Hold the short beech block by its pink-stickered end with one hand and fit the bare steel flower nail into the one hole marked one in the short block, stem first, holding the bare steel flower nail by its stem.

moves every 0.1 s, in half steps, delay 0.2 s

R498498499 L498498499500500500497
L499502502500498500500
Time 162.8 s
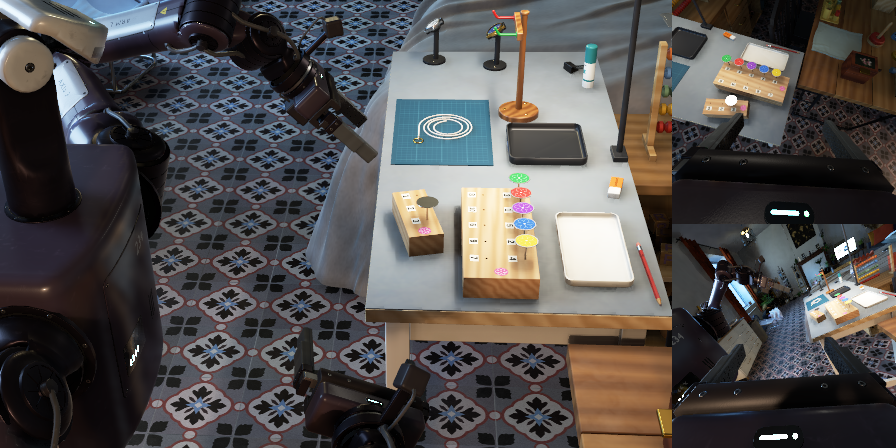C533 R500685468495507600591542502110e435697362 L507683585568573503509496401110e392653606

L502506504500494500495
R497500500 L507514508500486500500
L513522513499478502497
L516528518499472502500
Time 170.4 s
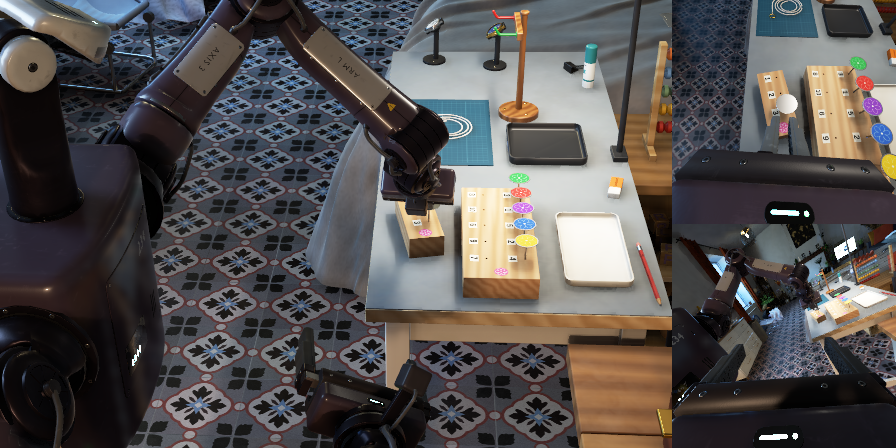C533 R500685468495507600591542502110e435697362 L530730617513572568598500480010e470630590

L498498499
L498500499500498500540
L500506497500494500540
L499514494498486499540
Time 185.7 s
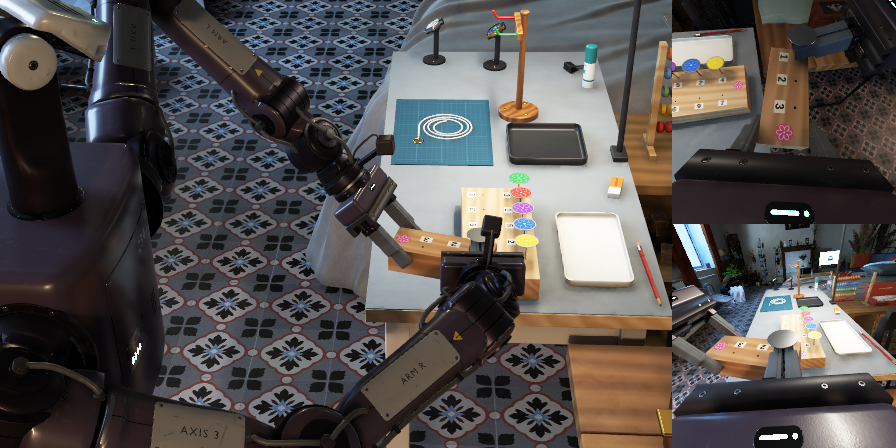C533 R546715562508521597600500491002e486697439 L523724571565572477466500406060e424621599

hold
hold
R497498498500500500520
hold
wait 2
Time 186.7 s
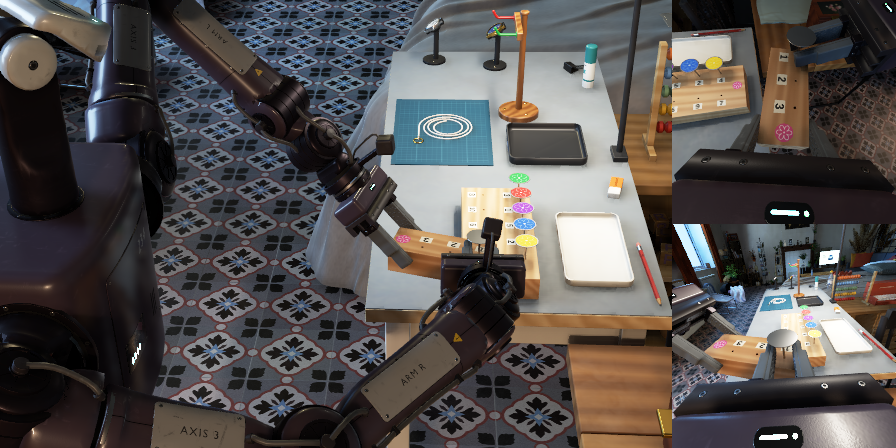C533 R546716562508521597600500491022e486697439 L523724571565572476465500406060e424621599

R495496478500500500505 L498496499
R494498459 L499496502501496498500
R492494443500500500509 L501496506501490498500
R492488430 L502496514500482500500
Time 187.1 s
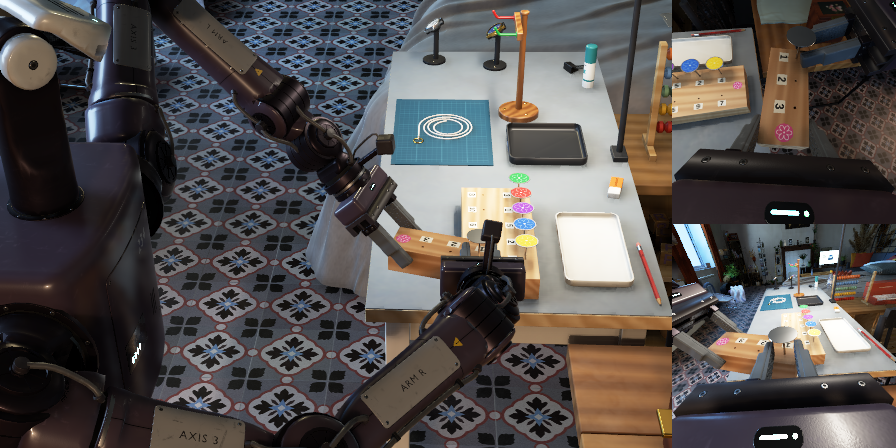C533 R545715558508521597600500491027e486699435 L524724572565572477467500406060e424621599

R491480424500500500504e491514440 L502496520498476499500
R489476423 L505496527500472497500
R490476429 L506496531501468498500
R492480445 L506496531498464499500
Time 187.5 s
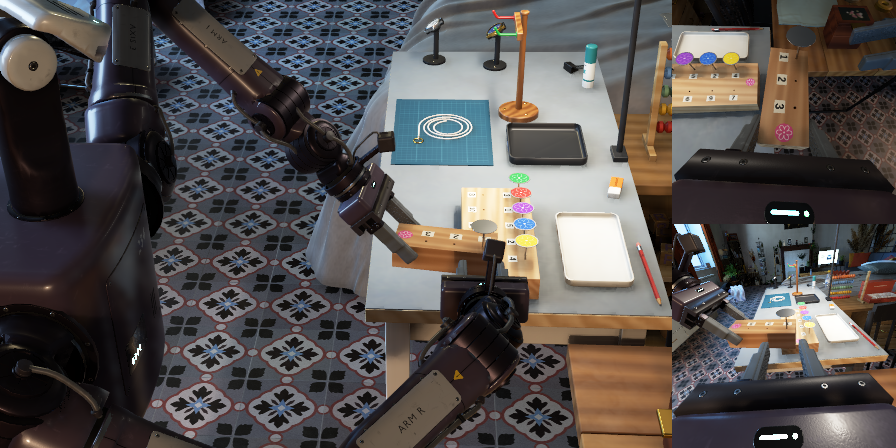C533 R544712542509522597600500491040e484702420 L525724576568572488483500401060e424621599

R493486467 L505496532498464499500e520502500
R495492483 L505496532501466498500
L505496532501466498500
L505498532500464500500
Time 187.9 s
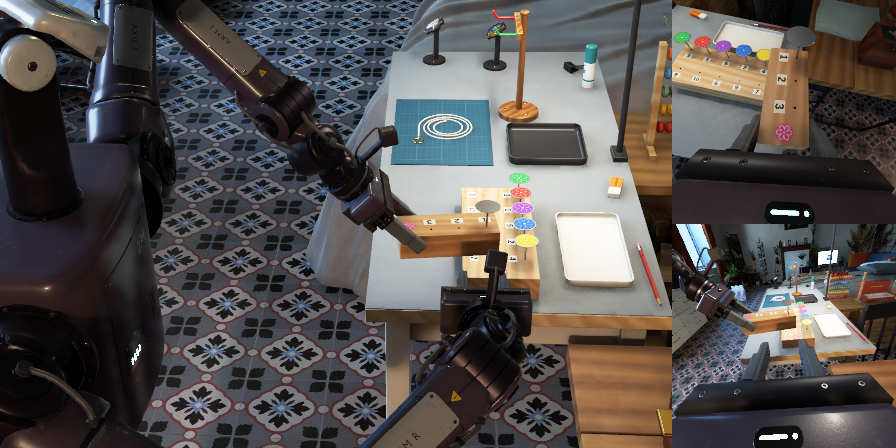C533 R543709534509522597600500491040e483702413 L527724584569572507511500401060e427621599

L505496532500464500500
L504496531501466498500
L502496530500466497500
L502496530500466497500
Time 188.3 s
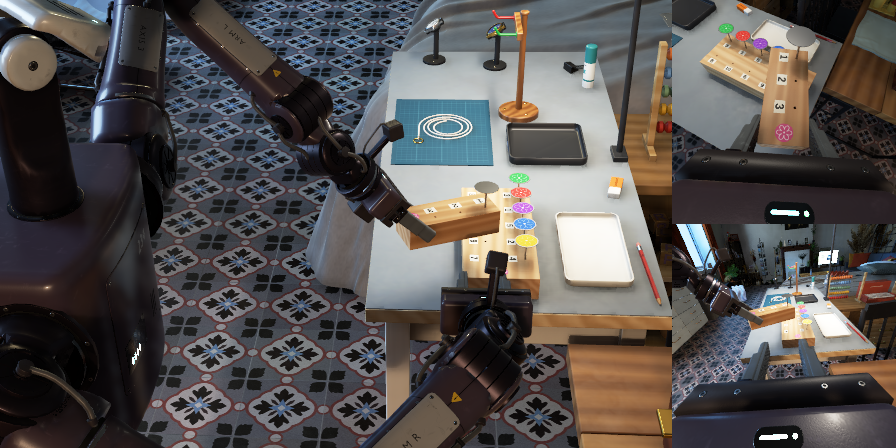C533 R543709534509522597600500491040e483702413 L528724591564572526537500407060e432623601

L504494531501464498500e548512500
L502496530501464498500
L502496530501466498500
L501496531501466498500
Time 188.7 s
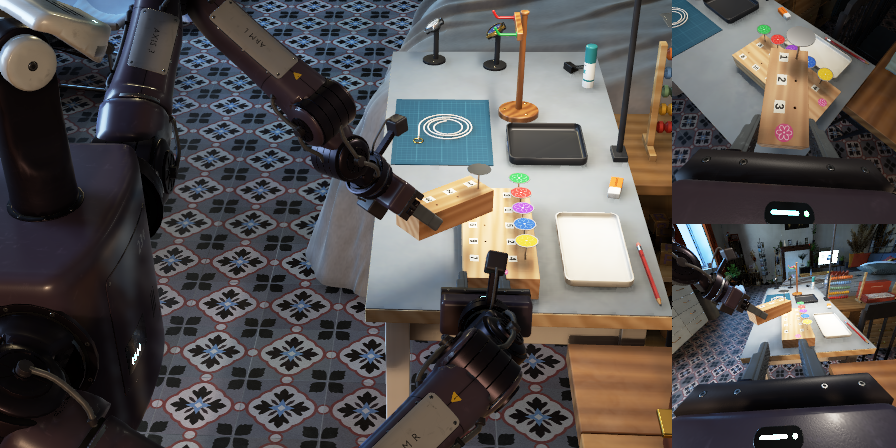C533 R543709534509522597600500491040e483702413 L529724598557572540558499419060e439625602

L499496530500464500500
L501496528500464500500
L501496528501466498500
L501498528501466498500
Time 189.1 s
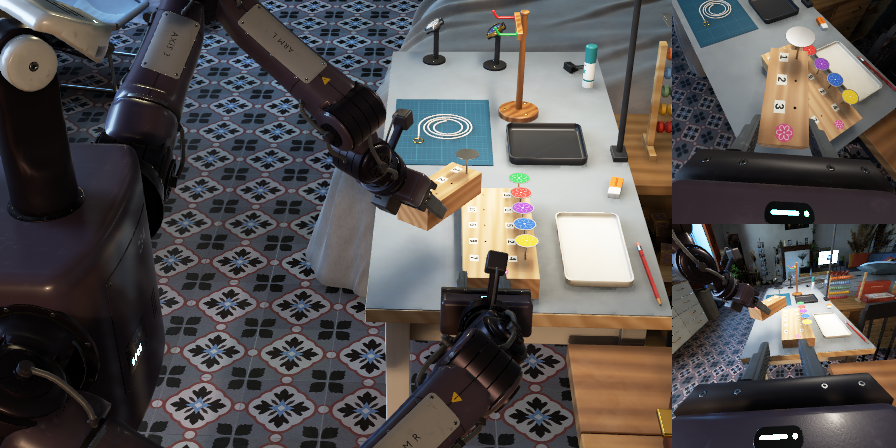C533 R543709534509522597600500491040e483702413 L530724605543573553578499437060e449627600

L501502528501466498500
L499510527503466500500
L499520527503466500500
L499528527501466498500
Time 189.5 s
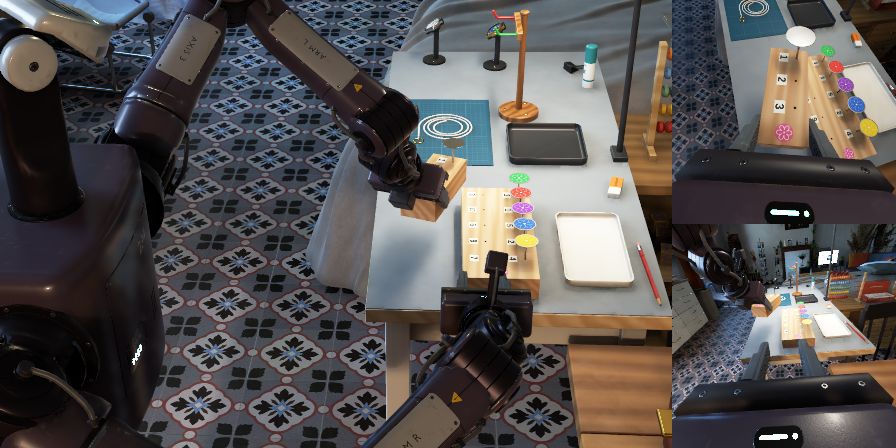C533 R543709534509522597600500491040e483702413 L530725611528572563592499460060e459627596

L499532527501466498500
L497534526503464500500
L499536524501466498500
L500538520501472498500
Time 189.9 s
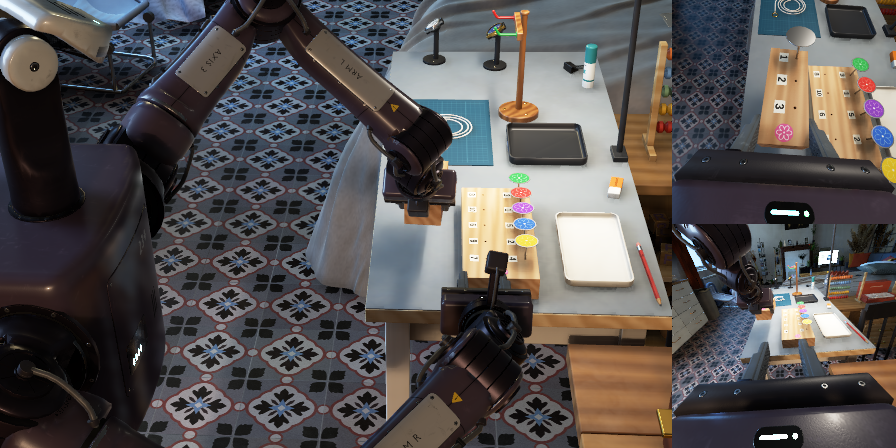C533 R543709534509522597600500491040e483702413 L530733619507572569600500490060e474634589

L498542516500476500500
L497544510500482500500
L498544506503490500500
L498536503
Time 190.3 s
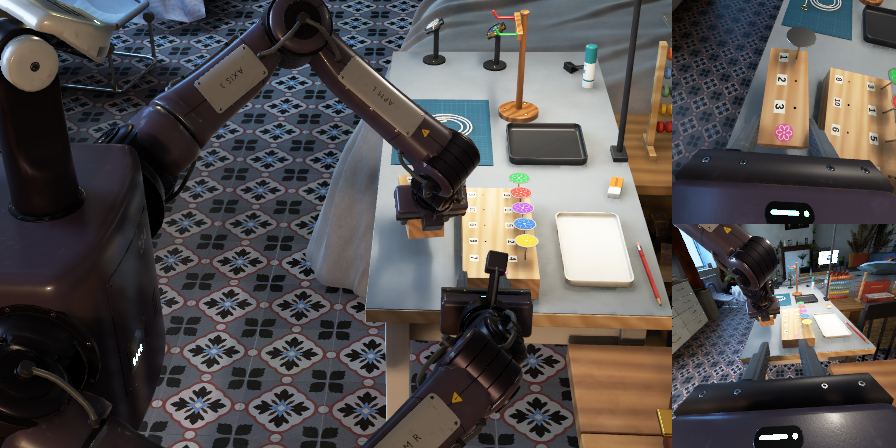C533 R543709534509522597600500491040e483702413 L531742622495573569600500508060e481640586

L498528499
L497516498
L497504498
L497498498500500500500
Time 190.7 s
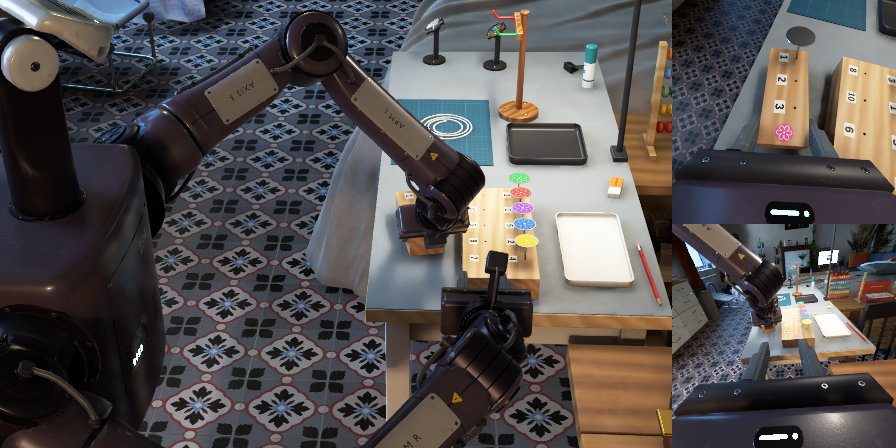C533 R543709534509522597600500491040e483702413 L531751623493572569599499511060e486647584

hold
hold
L498498499500500500514
hold
hold
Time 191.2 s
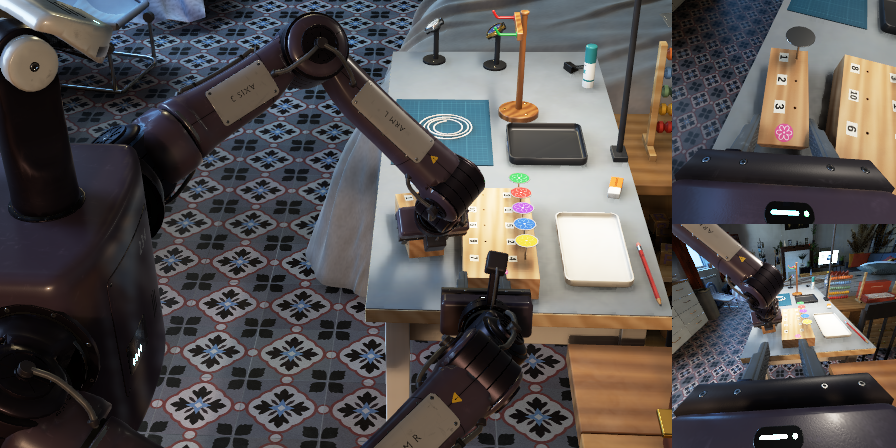C533 R543709534509522597600500491040e483702413 L531751623493572569599500511060e486647584

hold
hold
hold
L497494495
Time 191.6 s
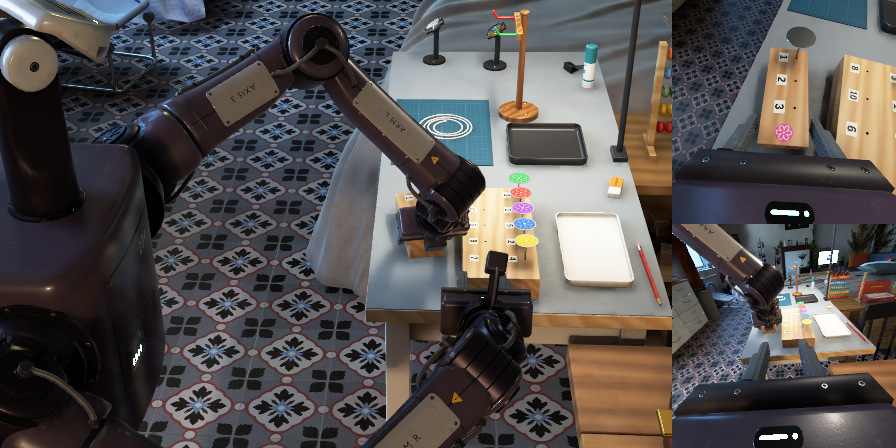C533 R543709534509522597600500491040e483702413 L531751623493572569599500511074e486647584

L497486490
L499474479
L500460467
L502448458500500500506
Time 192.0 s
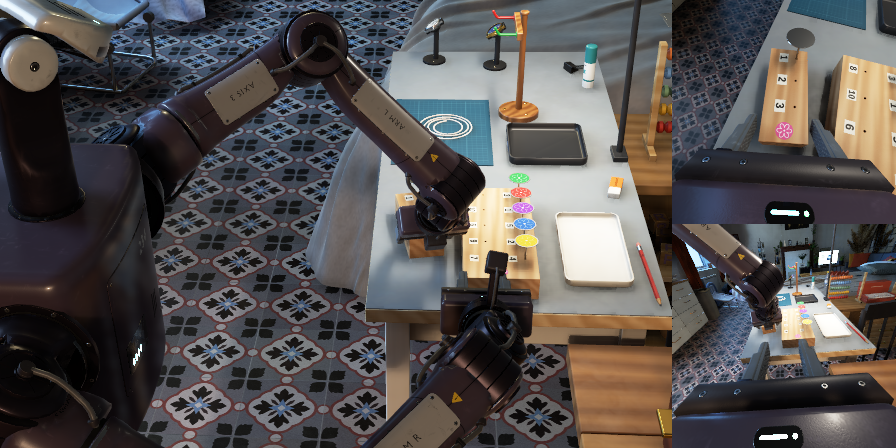C533 R543709534508522597600500491040e483702413 L531750622493572569599500511074e486646584

L502438456
L502434456500498500508
L501434457
L500442464502500501500
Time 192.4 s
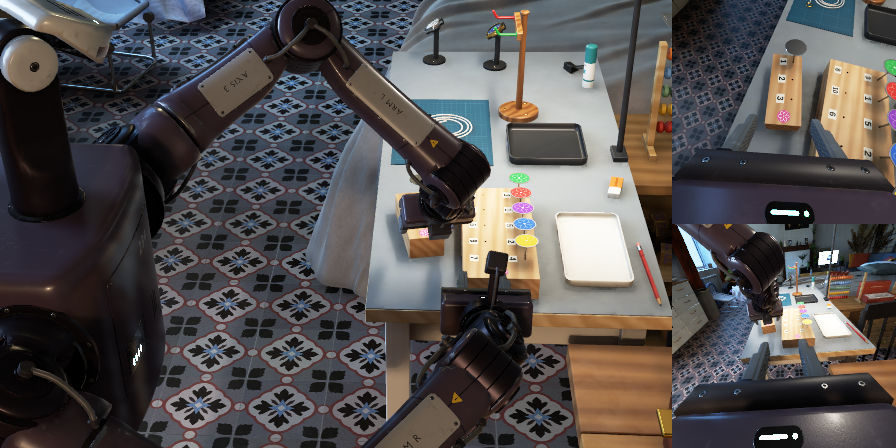C533 R543709534508522597600500491040e483702413 L532736612493572569599499511074e484638581

L500458474
L500476484
hold
hold
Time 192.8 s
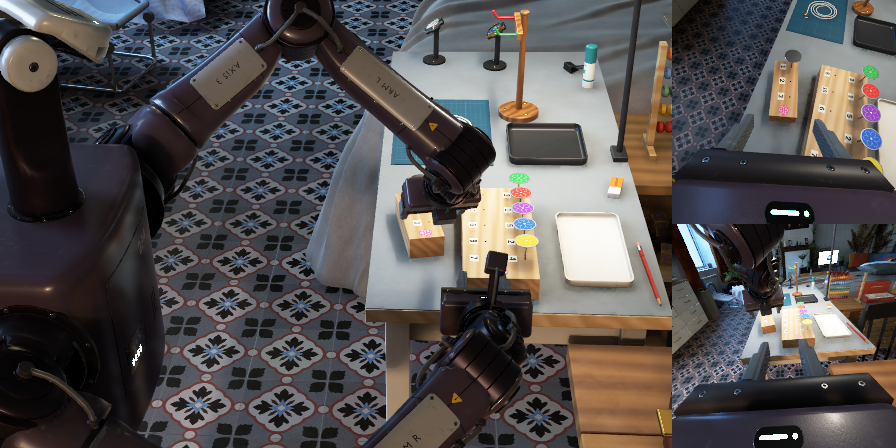C533 R543709534508522597600500491040e483702413 L533727606493572569599500511082e483634579

hold
hold
hold
hold
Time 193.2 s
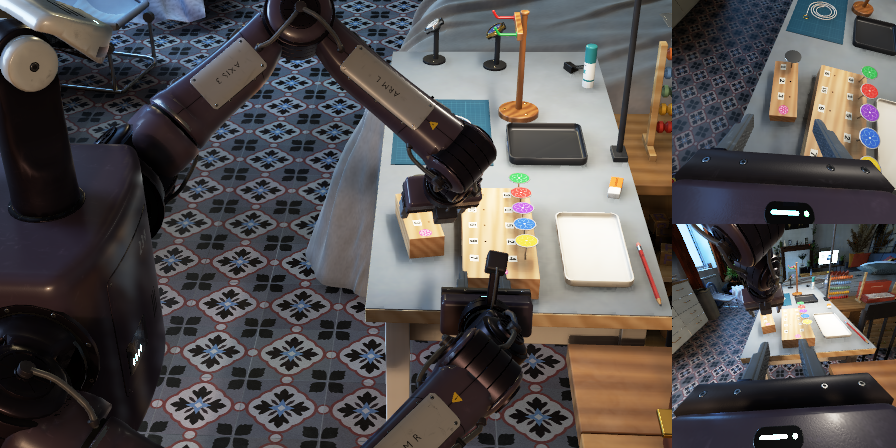C533 R543709534508522597600500491040e483702413 L533727606492572569599500511082e483633579

hold
hold
hold
hold
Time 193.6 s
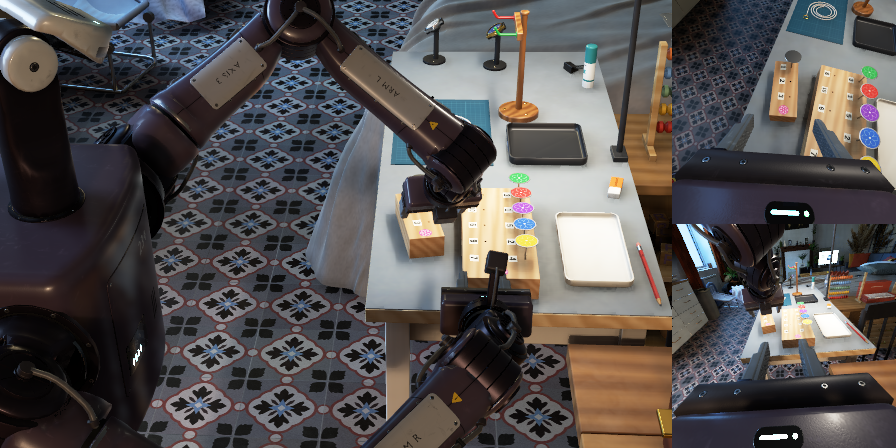C533 R543709534508522597600500491040e483702413 L533727606492572569599500511082e483633579

hold
hold
hold
hold
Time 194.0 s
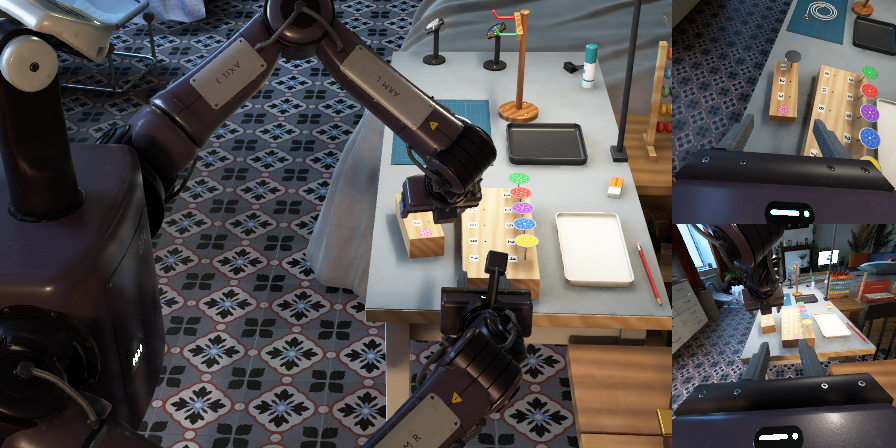C533 R543709534508522597600500491040e483702413 L533727606492572569599500511082e483633579

done
